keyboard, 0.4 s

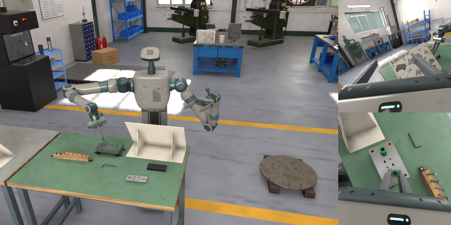R -498 1063 1712, 29 91 -30, -71 0 -70, 24. L 163 818 1733, -72 7 -69, -68 13 72, 128. Base. Camera 2002, 0 44 90, 100 1 0

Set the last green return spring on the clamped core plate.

R> d1 f4 x24
